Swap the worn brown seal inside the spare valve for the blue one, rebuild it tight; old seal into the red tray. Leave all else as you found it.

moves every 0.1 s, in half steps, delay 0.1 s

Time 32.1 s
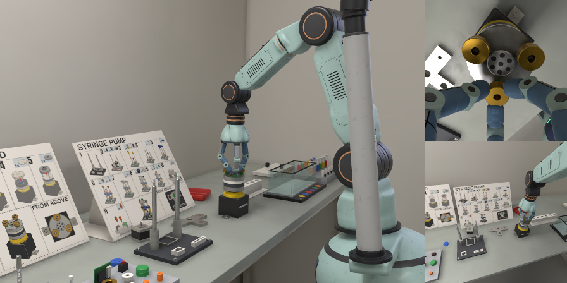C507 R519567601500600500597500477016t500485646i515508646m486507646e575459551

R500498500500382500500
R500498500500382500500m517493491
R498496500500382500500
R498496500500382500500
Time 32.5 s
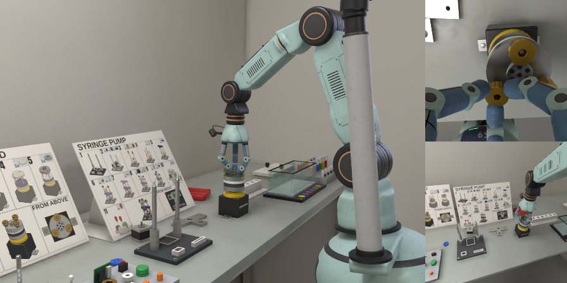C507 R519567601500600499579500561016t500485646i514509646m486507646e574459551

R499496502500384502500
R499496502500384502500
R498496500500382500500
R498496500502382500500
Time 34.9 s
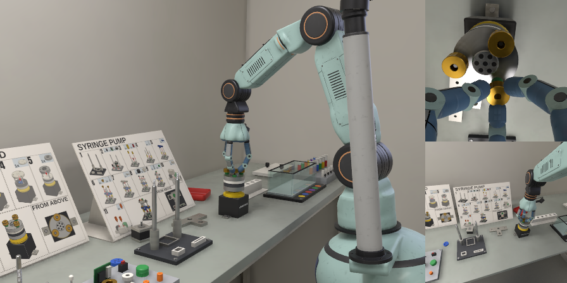C507 R519566601500600500554500416016t500485646i516508647m487509646e575458550

R500498500i482493490m514492492
R500490500
R500480500
R500474500
R500474500
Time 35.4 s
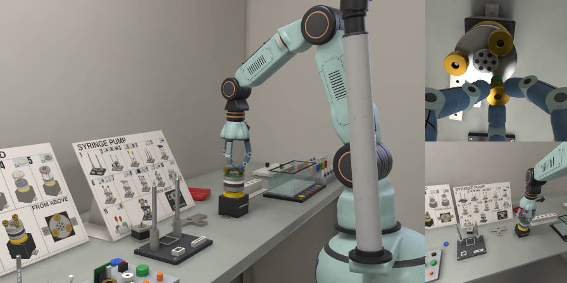C507 R519563601500600500554500416016t500485646i515508646m487509646e576458549

R500484500
hold
hold
R515500486500518498500
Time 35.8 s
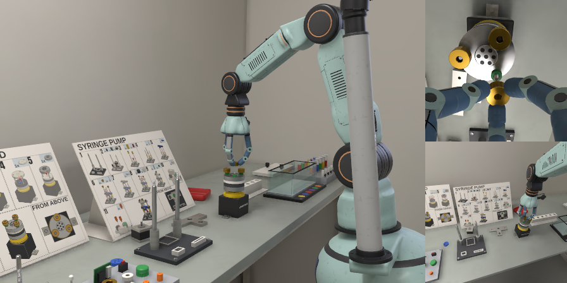C507 R519560601500600500554500416016t500485646i515508646m487509646e577458549

R533498467500540498500
R551496448500560500500
R564498436500578500500
R562512437500590500500i481493490
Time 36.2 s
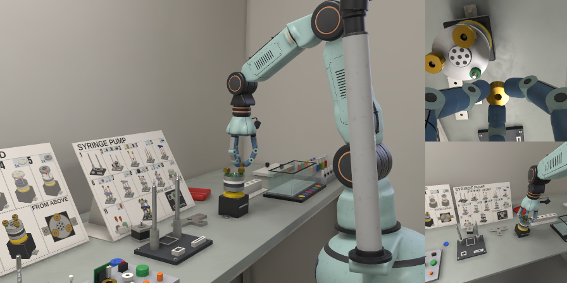C507 R528560593500600500522500402016t500485646i515508646m487508646e587454540

R553534448498596500500
R535562466498596499500
R518584481498594499500
R506594492500590500500
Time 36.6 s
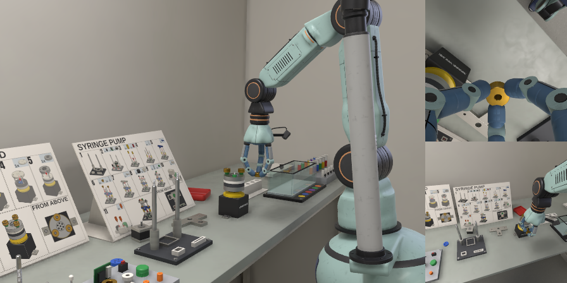C507 R538570583500600500452500412016t500485645i515509646m486508646e588454538

R501598498500584500500
R500598500500560500500
R500594500500534500500
R500576500500516500500
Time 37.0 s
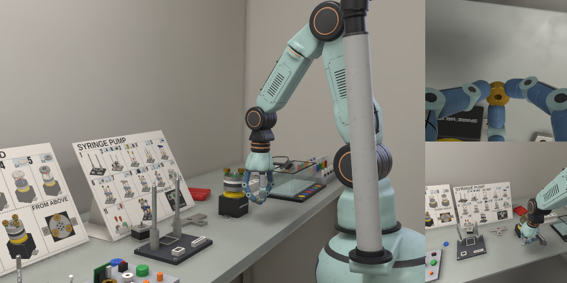C507 R538591582501600499414500448016t500485645i515509646m486508646e574459550

R500554500
R502536500
R502522500t501508496i486493492m512494494
R500508500t500503499i495498498m504498499
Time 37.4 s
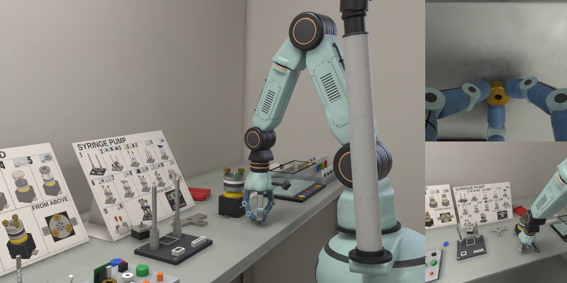C507 R539602582501600499412500452016t500485645i515509646m486508646e567462556

Rt500499500i501501500m499500500
Rt500497500i503502500m498502500
Rt500496500i503502500m497502500
hold
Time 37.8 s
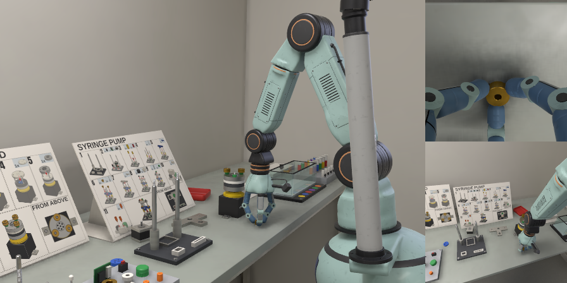C507 R538603582500600500412500452021t500483646i517510646m484509647e567462556

Rm498501500
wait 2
Rt500499500
Rt500498500m499500500
hold
Rt500499501
R500498500
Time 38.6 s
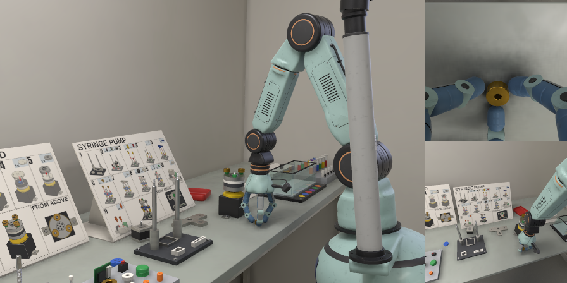C507 R538603582501600500412500452027t500478646i519511647m481511647e567462556

R500476500
R500450500500502500500
R500428500500516500500
R500418500500536500500
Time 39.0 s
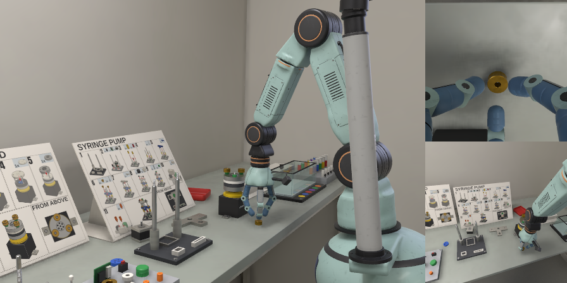C507 R538593582500600500410500456027t500478647i519511647m481511647e575458550

R500420500500566500500
R500430500500592500500
R500434500500606500500
R500434500500610500500
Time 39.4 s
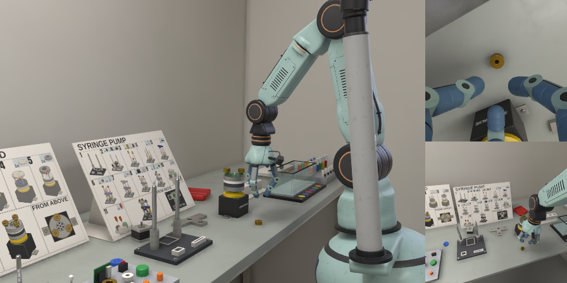C507 R538577582500600500402500518027t500478647i519511647m481511647e587454540

R499438502498606500500
R493442506498606500500
R489450513498608499500
R484458518500608498500
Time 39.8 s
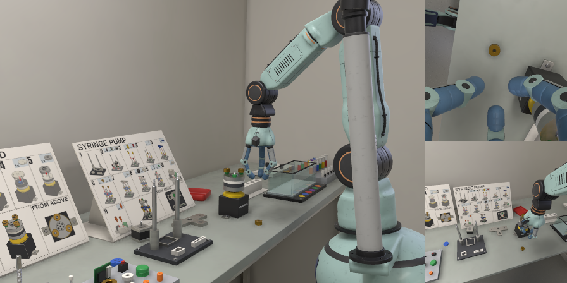C507 R537564583500600500445500583027t500478647i519511647m481511647e592454535

R480466526500608500500
R475474533500606500500
R467484541500608500500
R462494545500608500500
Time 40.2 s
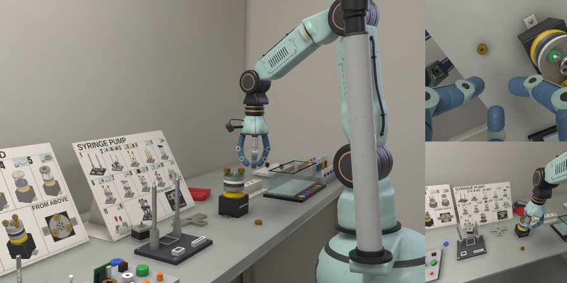C507 R532558591500600500523500597027t500478647i519511647m481511647e588454539

R458498548500608500500
R459500550502606500500
R459500551502606500500
R457500552502608501500
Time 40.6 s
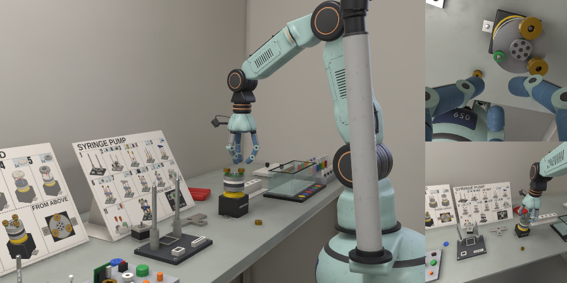C507 R522558601501600499586499551027t500478647i519511647m481511647e579457547

R459504550500608502500
R462508545500606502500
R473520534502602500500
R484532518502590500500t500499500i501500500m499501500
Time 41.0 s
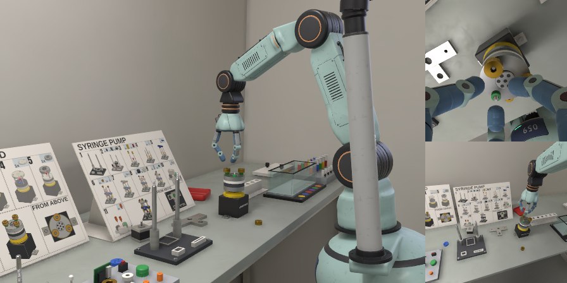C507 R515560611501600499596499473027t500478647i519511647m481511647e571461556

R492532508502554501500
R498526500500520502500
R500520500
R500518500t500506500i496497500m505497500
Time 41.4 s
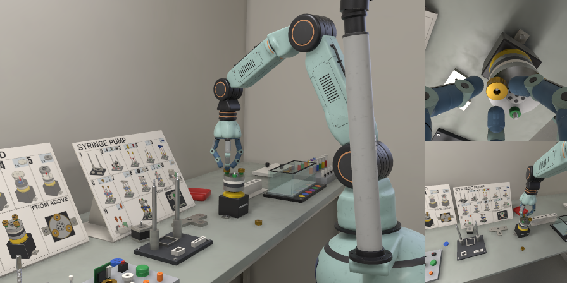C507 R514566612500600499587500450029t500478647i519512647m480512647e568463558

R500512500
Rt500506500i496497500m505497500
Rt500506500i495497500m505497500
Rt500501500i495497500m501500500
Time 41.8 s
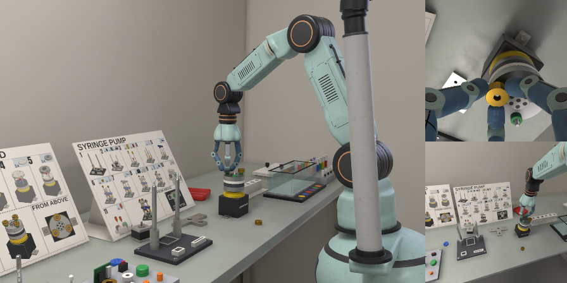C507 R513567612500600500587500450019t500484648i516509647m485509648e568463558

Rt500506497i494497497m507496496
Rt500510494i488494492m513493492
hold
Rt500510495i489494494
hold
Rm511493494
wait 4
R502498500
hold
hold
R502498500500450500500t500511495i486493493m514493493
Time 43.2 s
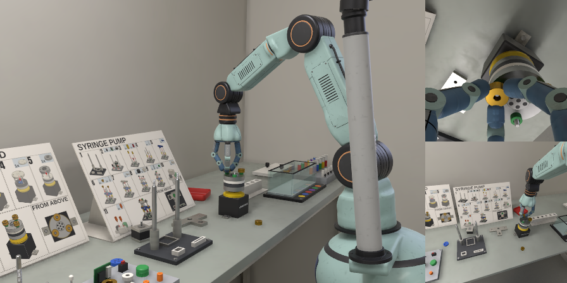C507 R513568612500600500587500450017t500484646i515508646m485508646e568463558

R502498500500402500500t500513494i485492492m516492492
R502498500500384500500i485490491m517493491
R502498500500382500500
R502498500502382500500m518494491
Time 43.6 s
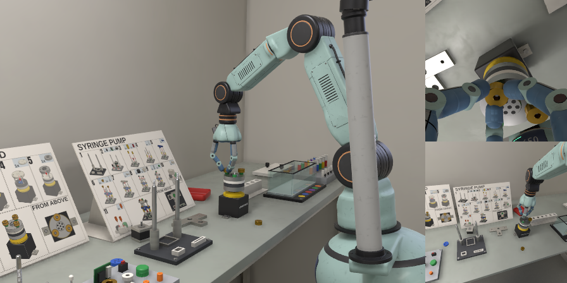C507 R513568612500600499599500517016t500484646i514509646m485507646e568463558

R502498501502384500500
R500498502500382500500
R500498502500382500500
R500498502500382500500
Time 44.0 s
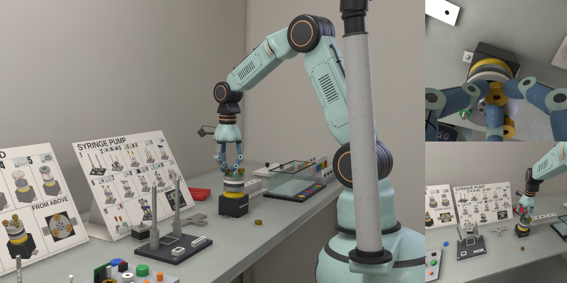C507 R514568612500600500549500587016t500484647i514508646m485507646e568463558

R500498502500382500500
R500498502500382500500
R500498502500380500500t500514493i486489491m518495491
R499498502500380500500
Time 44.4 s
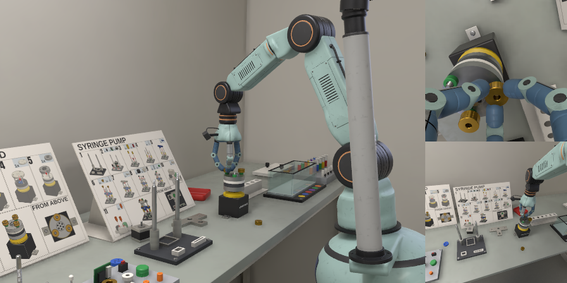C507 R514568612500600500464500593016t500484647i514508646m485507646e568463558

R499498502500384500500
R499498502500384500500
R498498500500382500500
R498498500500382500500
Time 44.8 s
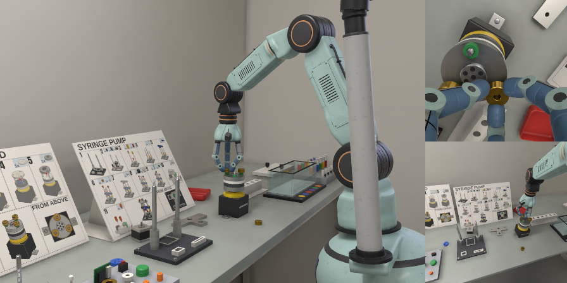C507 R514568612500600500405500532016t500484647i515507646m487508646e568463558

R498498500500384500500i484491491m516493491
R498498500500382500500
R498498499500382500500
R500498498500384500500
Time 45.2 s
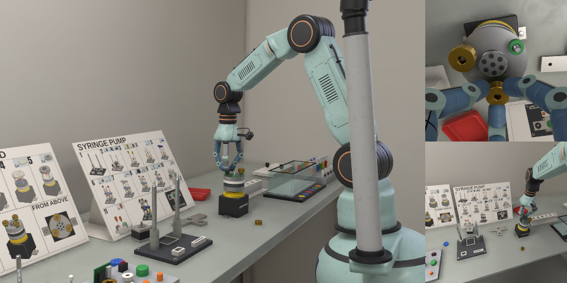C507 R514567612500600500416500446016t500484646i515507646m487509646e568463558

R500498498500384500500i483492491m515492492
R500498498500384500500
R500498498500382500500
R500498500500384500500
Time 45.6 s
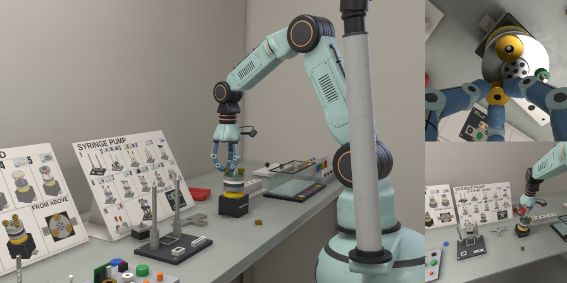C507 R514567612500600500488500401016t500484646i515508646m486508646e568463558

R502498500500392500500t500510495i488492493m512495493
R502498500500432500500t500503499i496497498m505498498
R502498500500472500500t500499500i501500500m500501500
Rt500497500i503501500m498502500
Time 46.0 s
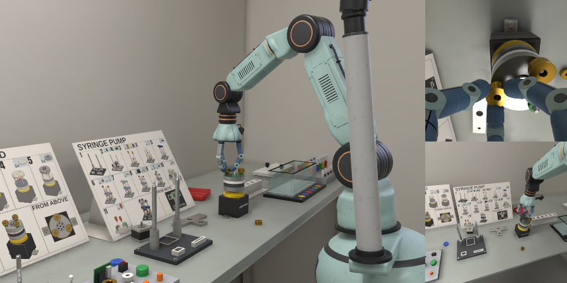C507 R514567612500600500549500413018t500484647i515509646m485508647e568463558

Rt500496500i504501500m498502500
Ri503501500
Ri501501500
R500500500500508500500m499501500
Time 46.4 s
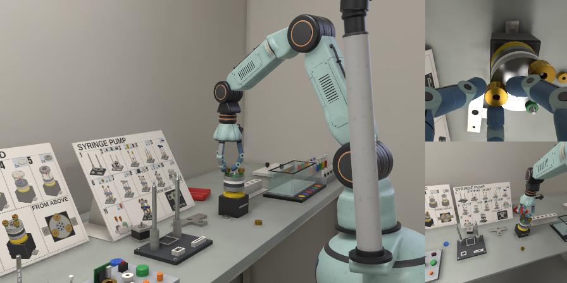C507 R514567612500600500551500414025t500480647i518510646m482510647e568463558

R500500500500548500500
R500500500500592500500
R500500500500614500500t500499500
R500500500500618500500
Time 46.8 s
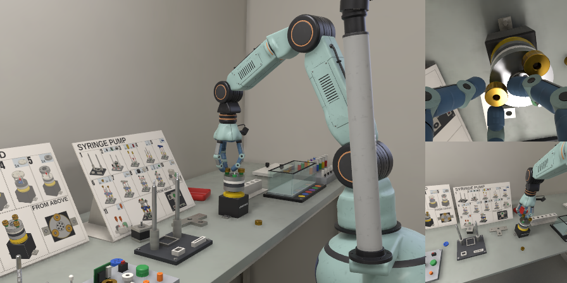C507 R514567612500600500506500400026t500479647i518510646m482510647e568463558

R500500500500616500500
R500500500500616500500
R500500498500616500500
R498500499500616500500
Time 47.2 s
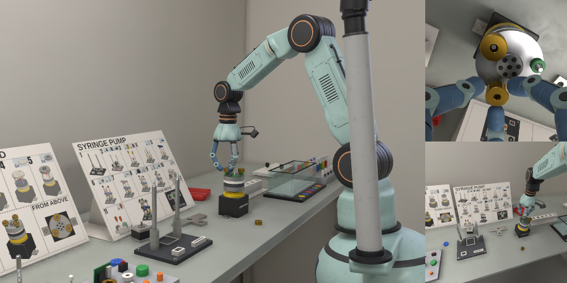C507 R514567612500600500426500432026t500479647i518510646m482510647e568463558

R498500500500616500500
R500500502500618500500
R500500500500616500500
R500500500500616500500
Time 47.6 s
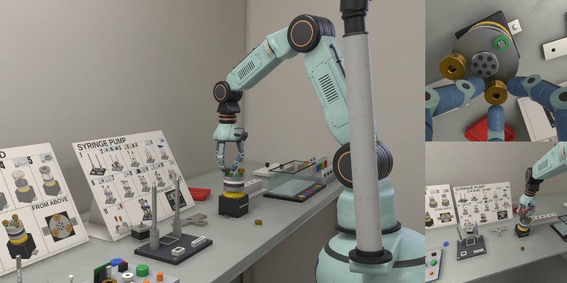C507 R514567612500600500401500514026t500479647i518510646m482510647e568463558

R500500500500616500500
R500500500500618500500
R500500500500618502500
R500500500500618502500
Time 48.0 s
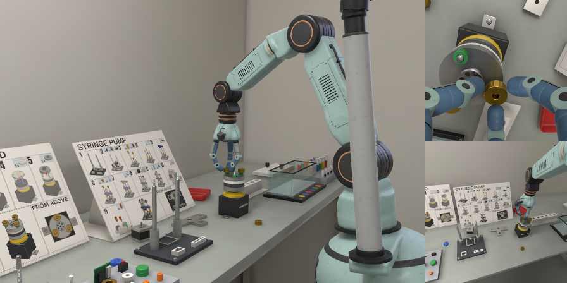C507 R514567612501600500448501585026t500479647i518510646m482510647e568463558

R502500500500618500500
R500500500500616500500
R500500500500616500500
R500500500500616500500
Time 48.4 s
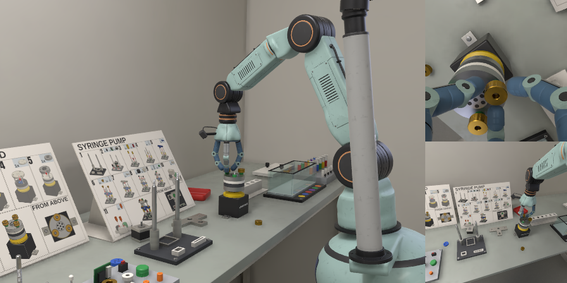C507 R514567612500600500533500595026t500479647i518510646m482510647e568463558

R500500500500616500500
R500500500500618500500
R500500500500618500500
R500500500500616500500
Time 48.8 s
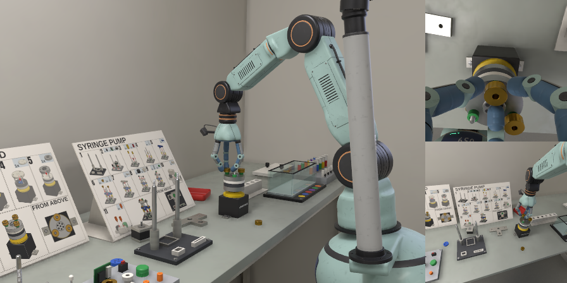C507 R514567612500600499594500535026t500479647i518510646m482510647e568463558

R500500500500616500500
R500500500502608500500t500506500i496498500m505497500
R500500500502570500500
R500500500500528500500t500506500i496498500m505497500
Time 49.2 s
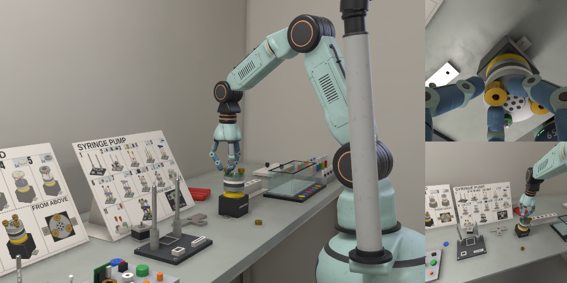C507 R514567612500600500590500456022t500481647i517510647m483509647e568463558

Rt500501499i496498500m501500499
Rt500505498i496498498m506496497
R500502500500500500500t500510495i490494494m512493493
Rt500513494i486492492m516490491
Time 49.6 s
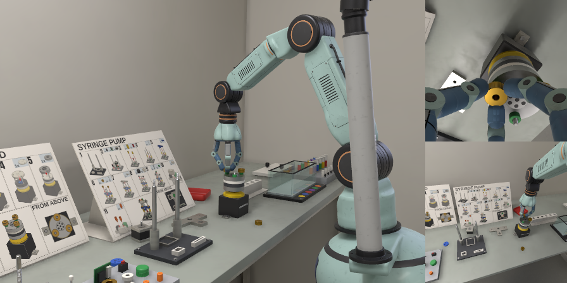C507 R514567612500600500587500451017t500484647i514508646m485509647e568463558

R500500500500492500500
R500498500500452500500i487493493
R500498500500408500500
R500500500500386500500t500512494i487493492m516490491
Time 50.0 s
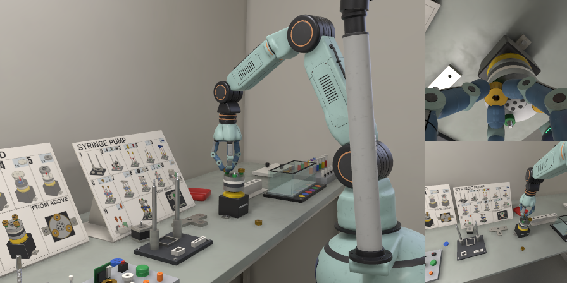C507 R514567612500600500599500484016t500484647i514508646m485508647e568463558

R500500500500382500500t500513493i485492491m518490490
R502498500500382500500
R502498500500384500500t500513494i486492492
R502498500500384500500
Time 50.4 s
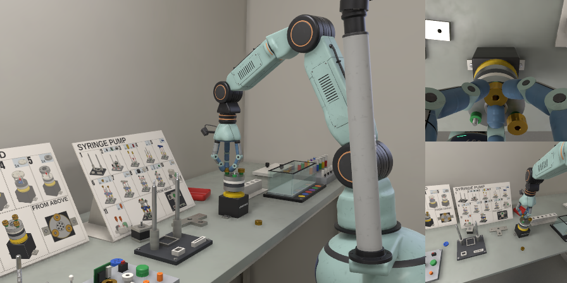C507 R514567612500600500575500566016t500484646i514507646m485508647e568463558

R502498500500384500500
R500498500500382500500
R500500500500382500500
R502500501500382500500
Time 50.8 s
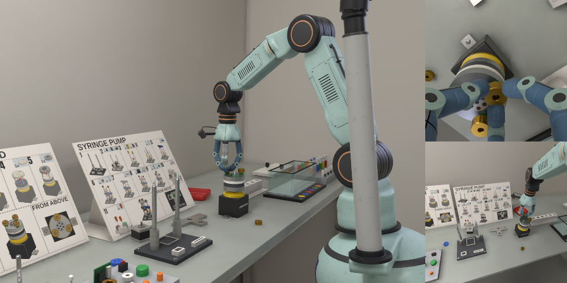C507 R514567612500600500497500600016t500484647i514507646m486508647e568463558

R502498501500382500500
R500498502500382500500i484494492m516489491
R500498502500382500500
R500498502500384500500
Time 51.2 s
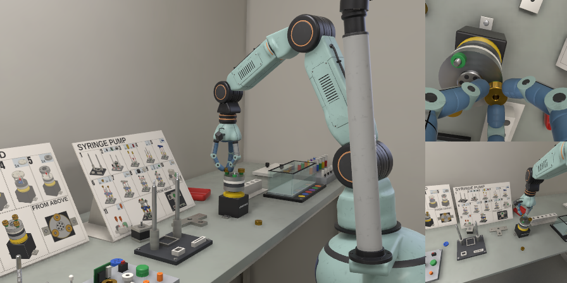C507 R514567612500600500420500560016t500484647i514508646m486508647e568463558

R500500502500384500500
R500500502500384500500
R500498502500382500500
R499498502500384500500
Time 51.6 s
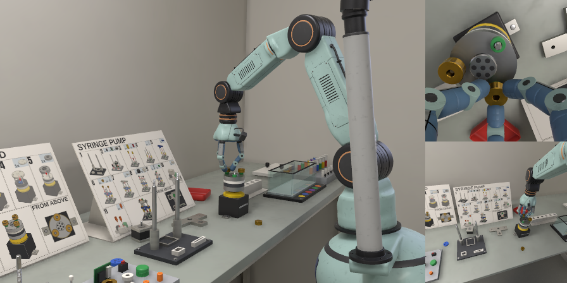C507 R514567611500600499403500477016t500484646i514508646m485508647e568463558

R499500502500382500500
R499500502500384500500
R498500500500384500500
R498500500500384500500
